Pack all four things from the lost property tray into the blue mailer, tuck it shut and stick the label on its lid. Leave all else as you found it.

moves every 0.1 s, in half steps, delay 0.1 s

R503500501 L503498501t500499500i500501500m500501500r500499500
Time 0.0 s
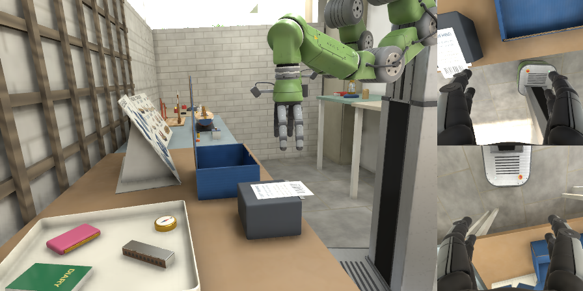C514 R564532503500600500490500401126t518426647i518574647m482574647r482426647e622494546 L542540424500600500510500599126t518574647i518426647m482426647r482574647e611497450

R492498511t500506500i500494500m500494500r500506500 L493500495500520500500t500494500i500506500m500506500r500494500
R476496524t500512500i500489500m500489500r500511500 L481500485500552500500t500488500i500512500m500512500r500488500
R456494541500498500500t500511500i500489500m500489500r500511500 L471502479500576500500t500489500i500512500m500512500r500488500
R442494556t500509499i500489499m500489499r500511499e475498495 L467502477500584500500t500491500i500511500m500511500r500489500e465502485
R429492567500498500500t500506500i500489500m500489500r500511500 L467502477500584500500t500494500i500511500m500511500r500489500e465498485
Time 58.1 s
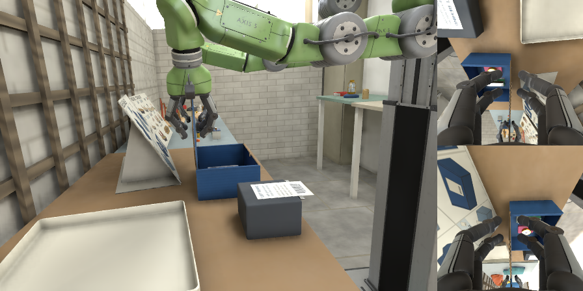C514 R477532490503594466600500508026t518479647i518521646m482521646r482479646e552485509 L483527407498594534400500492026t519521647i518479647m482479647r482521647e560484399

hold
L504498498
hold
R504496500 Le497512499
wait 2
Rt500505500i500496500m500496500r500504500 Lt500494500i500505500m500505500r500495500
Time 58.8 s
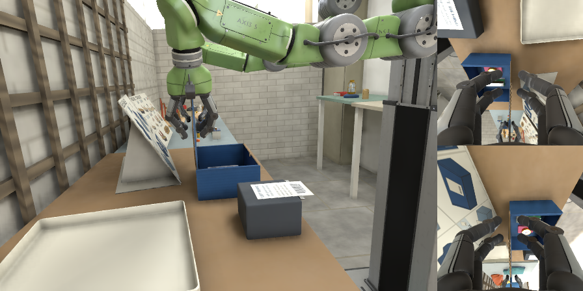C514 R477532490503594466600500508026t518479647i518521646m482521646r482479646e552485509 L484527406497594534400500492026t519521647i518479647m482479647r482521647e560485399

L503498501
Rt500505500i500496500m500496500r500504500 Lt500494500i500505500m500506500r500494500
Rt500505500i500496500m500496500r500504500 Lt500494500i500505500m500506500r500494500
Rt500505500i500496500m500496500r500504500 Lt500494500i500505500m500506500r500494500
Rt500505500i500496500m500496500r500504500 Lt500494500i500505500m500506500r500494500
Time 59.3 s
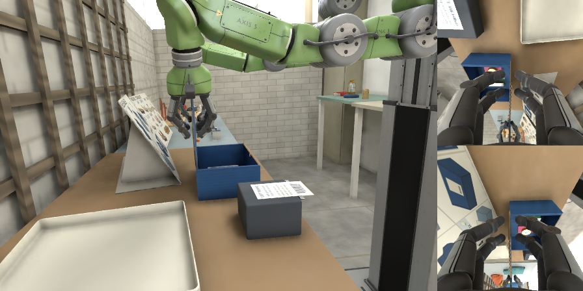C514 R477532490503594466600500508014t518486647i518516646m482516646r482484646e552485509 L484527406498594534400500492012t519513647i518485647m482486647r482514647e560485399

Rt500505500i500496500m500496500r500505500 Lt500494500i500505500m500506500r500494500
Rt500505500i500496500m500496500r500504500 Lt500494500i500505500m500506500r500494500
Rt500505500i500496500m500496500r500505500 Li500505500m500506500r500494500
Rt500505500i500495500m500495500r500505500 Lt500500499i500503500m500501499r500499499
Ri500495500m500495500r500505500 Lt500495498i500506498m500507497r500494497
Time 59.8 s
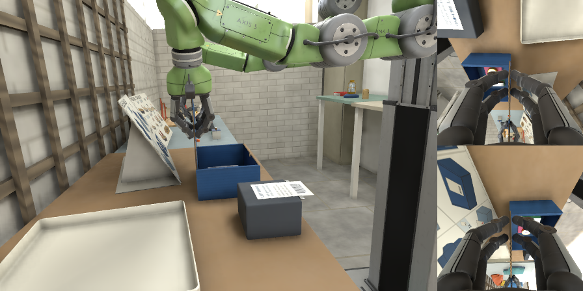C514 R477532490503594466600500508002t518493647i518510646m482510646r482490646e552485509 L484527406498594534400500492000t519507648i518490647m482492648r482508648e560485399

Rt500500499i500501500m500495500r500505500 Lt500491496i500510495m500512494r500489494
Rt500504498i500496498m500496498r500503498 Lt500489495i500513493m500515493r500485493
Rt500508496i500490495m500492495r500508495
Rt500511495i500485493m500487493r500512493
Ri500486494 Lr500487494
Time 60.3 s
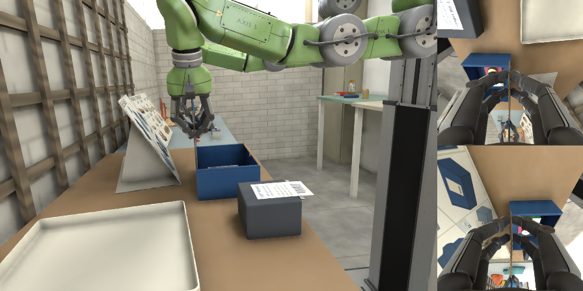C514 R477532490503594466600500508000t518495646i518509646m482508646r482493646e552485509 L484527406498594534400500492000t519505647i518491646m482492647r482507646e560485399

R505498502500506500500r500511495 L507498501501494502500i500513494
R512498501500516500500t500509496 L512498501501482502500
R519498501500530500500 L517496502500470500500
R525498500500542500500 L523496506500458500500
R528498497500548500500 L526498506500452500500
